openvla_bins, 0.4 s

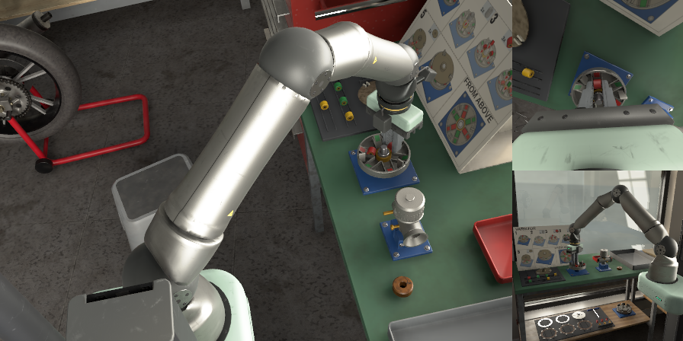R 290 -59 1267, 14 61 78, 63 55 -54, 16. Base. Camera 1042, -14 -62 -78

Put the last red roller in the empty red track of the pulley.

126 116 114 128 128 128 36 128 128 128
